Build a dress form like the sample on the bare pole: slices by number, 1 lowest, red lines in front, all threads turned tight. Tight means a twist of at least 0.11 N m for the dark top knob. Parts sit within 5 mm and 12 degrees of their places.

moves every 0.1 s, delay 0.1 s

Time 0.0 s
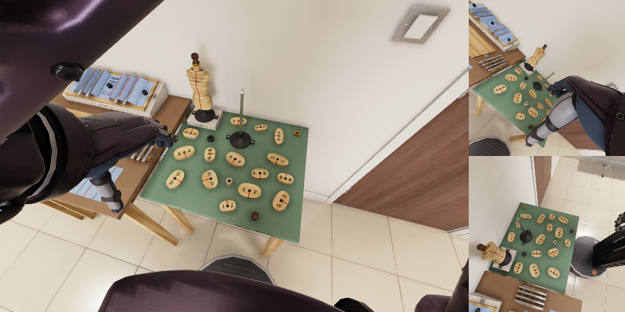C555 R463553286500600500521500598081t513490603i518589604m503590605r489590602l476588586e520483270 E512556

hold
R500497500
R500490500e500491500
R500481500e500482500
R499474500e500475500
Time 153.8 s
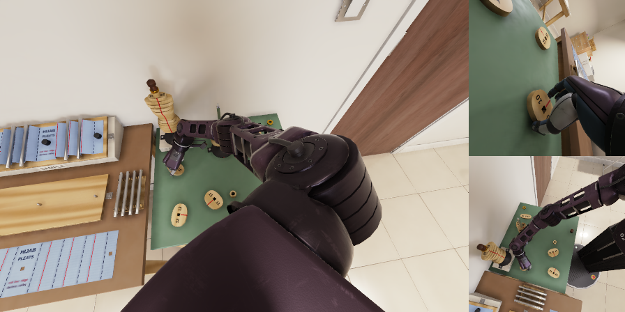C560 R433678340468594511465499406032t512508604i512568605m505538553r491536547l482535543e495598325 E451561

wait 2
R500499499t501512499i501487498
Rt500504500i500496500
Rt500499500i500501500
R500499499t500497500i500503500
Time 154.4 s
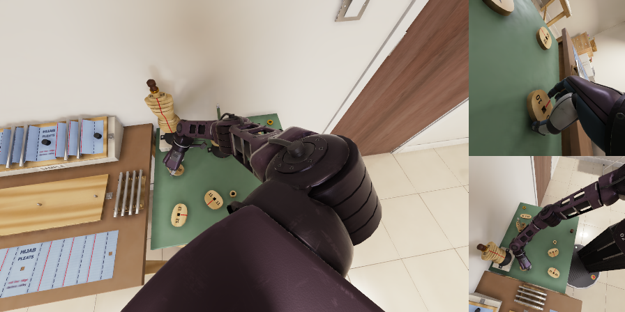C560 R433678340468594512465500406034t512507604i512569605m505538553r491536547l482535543e495598325 E451561

Rt500495500i500505500
R500498499t500487500i500514500m500499504r500500503l500499503
R501493499500503498500t500491500i500512500m500500505r500499503
R503487499499507497500i500507500m500500505r500498506l501498505
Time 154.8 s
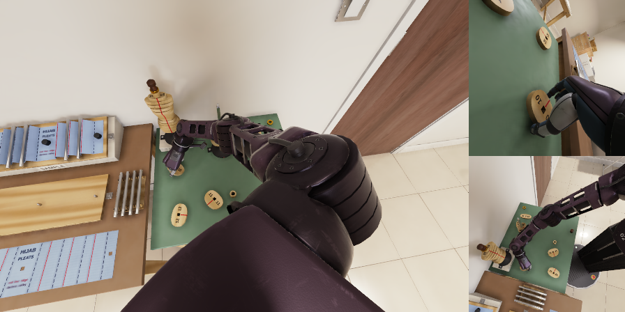C560 R433678341468594512465500406048t512498605i512580606m505537555r491535548l482535544e496598326 E451561

R502481501498516493500m500500505r500500504l500500503e525489518
R500478503497525491500m500499504r500500503e523485519
R497479505495532489500m500499504r500500502l500500501e517483517
R496483505493535489500r500500502l500500501
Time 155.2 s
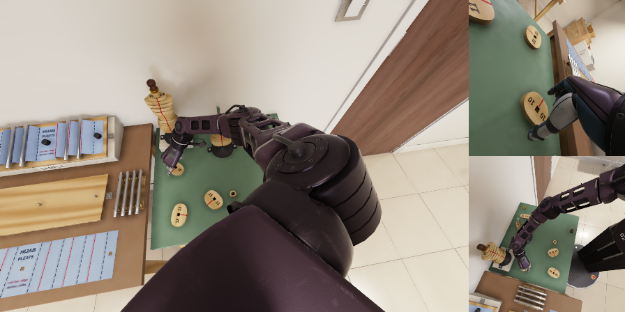C560 R434671342480597516444502417051t512496604i512583606m505537561r491535553l481534548e505593332 E451561

R495487505492537490500
R495489505492538492500r500500501l501500501
R496491504492537494500
R497493504492536496500r500499501
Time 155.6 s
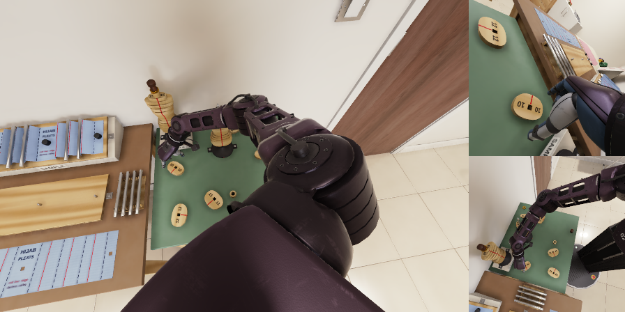C560 R433667344499599510412504452051t512496604i512583606m505536562r491534555l482534549e507589335 E451561

R498494503492534497500
R498495502492532498500l500499501
R499497500493531499500e506495504
R499498500493531500500
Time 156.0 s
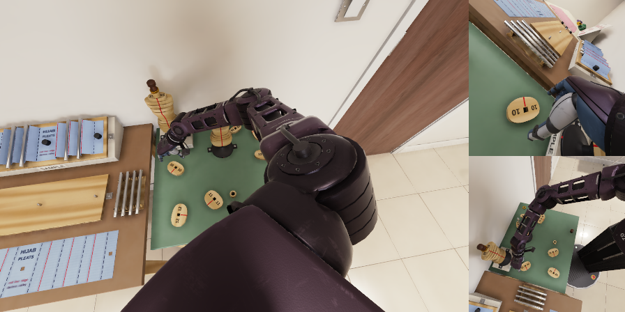C560 R432665345505600499400505493051t512496604i512583606m505536562r491534556l482533550e509587337 E451561

R500499500494532501500
R500500499494533502500
R501501499494535503500
R501502499493538504500
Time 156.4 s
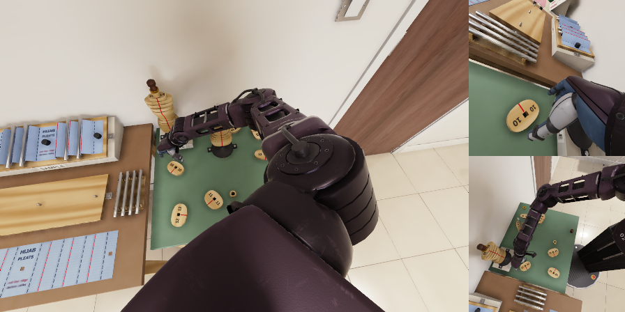C560 R432664345501599489406505533051t512496604i512583606m505536562r491534556l482533550e514590335 E451561

R501503498494540505500
R501504497495542506500
R502505496496542507500
R502506496497542508500
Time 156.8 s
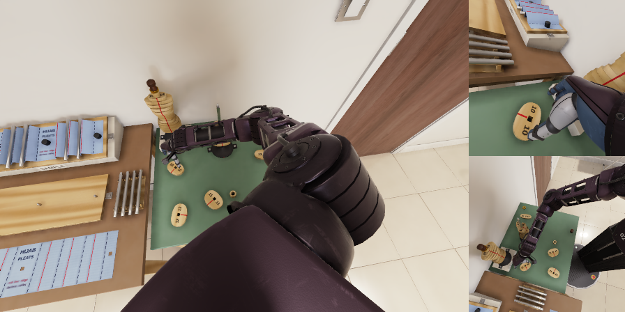C560 R432665344489598484430504571051t512496604i512583606m505536562r491534556l482533550e516598329 E451561

R503507495498542508500e497527471
R502508494499542508500e492525469
R502509493500542508500e487524467
R502510492501541508500e483523465
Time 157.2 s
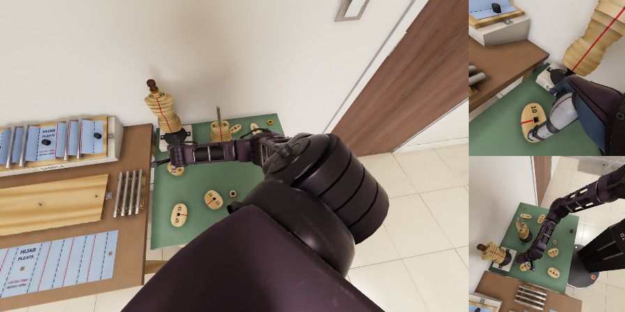C560 R432668343470595493484502599051t512496604i512583606m505536562r491534556l482533550e515611315 E451561

R502510492503539508500e479519466
R501509492503536507500
R500507493503528505500e479512471
R500505495502519503500e483510475
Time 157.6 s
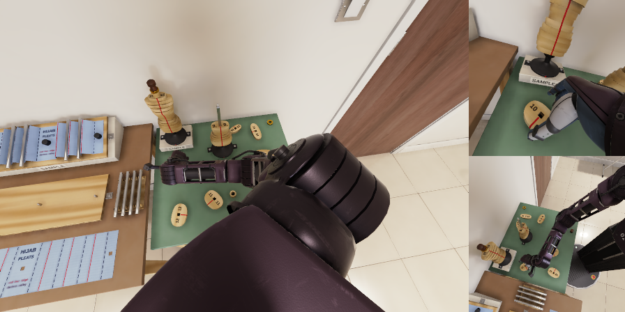C560 R433672341462592512533501595051t512496604i512583606m505536562r491534556l482533550e507617304 E451561

R500502497502510501500
hold
hold
hold
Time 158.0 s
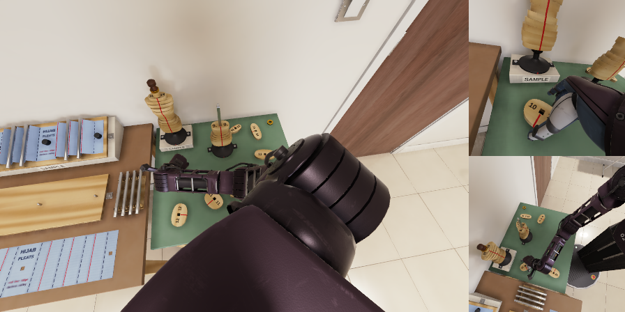C560 R433672341462591519545500590051t512496604i512583606m505536562r491534556l482533550e505618300 E451561

hold
hold
R499500500
hold
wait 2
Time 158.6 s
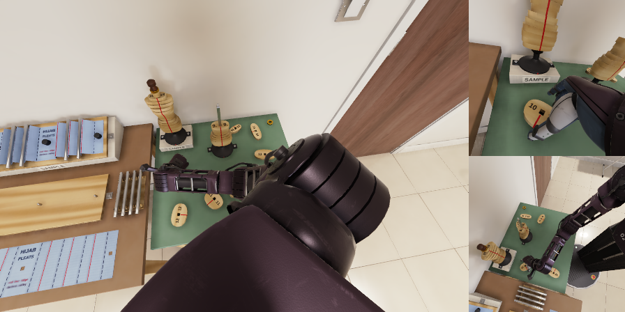C560 R433673341462591519544500590051t512496604i512583606m505536562r491534556l482533550e504618300 E451561

R499507499500499500500t500505500i500497499
R500514499i500493499
R500516499t500505500i500498499
R500511498t500504500i500497500
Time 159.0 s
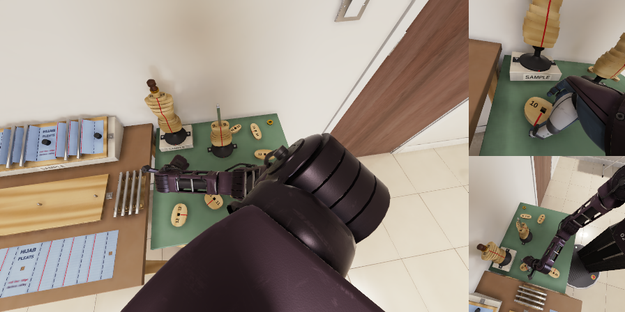C560 R433677341462591519544500590043t512501604i512577605m505536562r491534556l482533550e503619299 E451561

R500506498t500506501i500495501
R500502499t501500500i500499500
Rt501505500i501494500m500500499r500500499
Rt500510500i501490500m500500497r500500498l501500498
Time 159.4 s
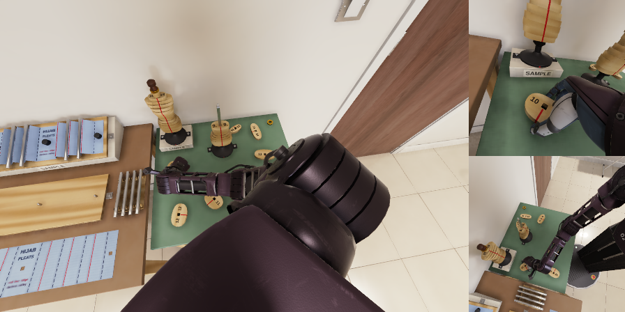C560 R433678341462591518544500590039t513504605i512574605m505536562r491534556l482533550e503619299 E451561

Rt500516499i501485499r500500497
Rt500507500i500496500m500500501r500500501l500500501
Rt500502500i500497500m500500502r500500501l500500501
Rt500507499i501490499m500500499r500501499l500501500
Rt500512499i501484498r500500497l501500498
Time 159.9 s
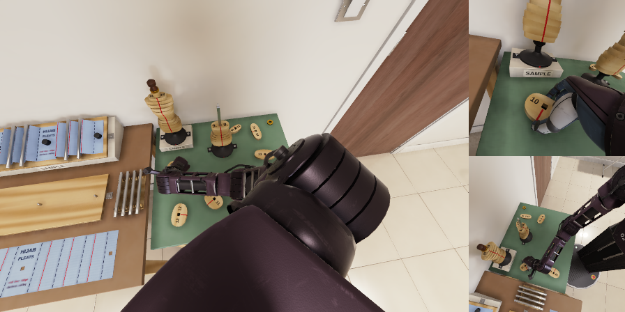C560 R433678341462591518544500590032t513508605i513570606m505536562r491533555l482533550e503619299 E451561

R500495499t500513499l501500498
R501488500500499500500t500517498i501484497m500500497r500500498l501500498
R505474503500497500500t501517498r500500498l500500498e515503499
R511459508500495500500i502484498m500500497r500500498e523505495
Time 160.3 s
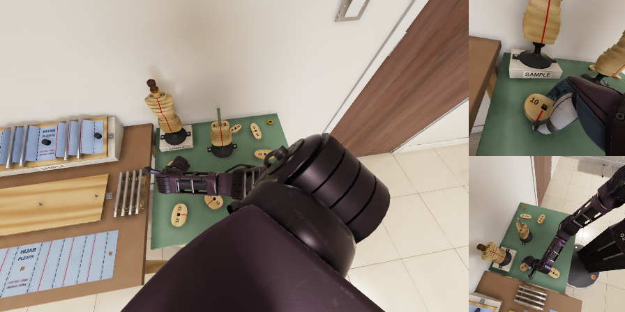C560 R434675341462591518543500590031t513508605i512567605m505537558r492534552l482533547e505619299 E451561

R518446514500492500500m500500497r500500498l500500498e529506492
R523441520500489500500e530505491
R527440524500485500500m500500498r500501498l500501498e528504493
R529441528501481500500e531498507
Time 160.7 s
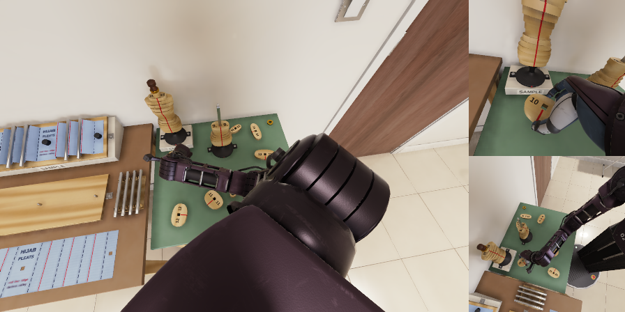C560 R439659346461591514534501594031t513509605i513568605m505537555r492533550l482533545e513621297 E451561

R529442530501477500500e539487529
R527444531501473500500m500501499r500501499l500501499e546473548
R524445529500471500500e548461555
R523444526500469500500e552446560
